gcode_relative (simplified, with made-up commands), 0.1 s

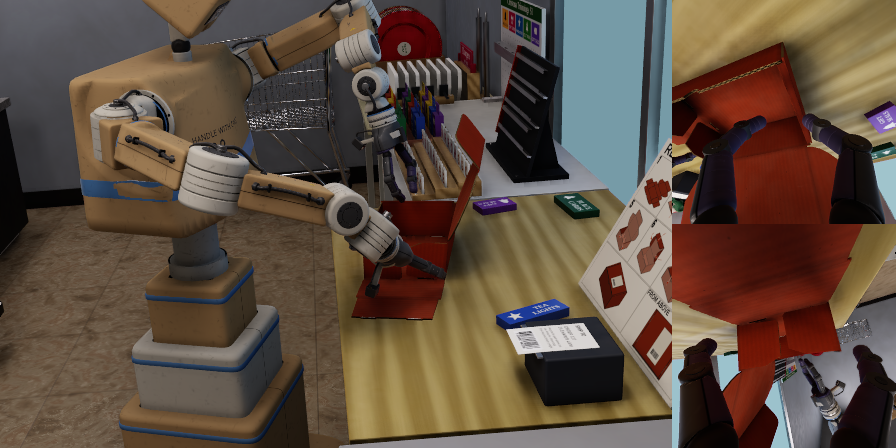R 475 -133 60, -3 84 -54, -97 12 23, 126, tips 0 -85 139, 0 87 138. L 441 126 109, 29 -7 -95, 23 97 0, 42, tips 0 30 146, 0 -29 146. Base. Camera 807 -1560 669, -28 90 -34, 96 27 -7

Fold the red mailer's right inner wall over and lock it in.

T1 G91 G1 X-0.4 Y-6.4 Z4.5 A-0.5 B6.2 C-5.4 S126.1
T1 M100 (thumb) 0.0 2.6 1.0
T1 M100 (index) 0.0 -1.6 0.6
T2 G91 G1 X-5.2 Y-8.3 Z-0.8 A-0.3 B-0.3 C-8.1 S23.3
T2 M100 (thumb) 0.0 -1.9 -0.5
T2 M100 (index) 0.0 2.2 -0.6
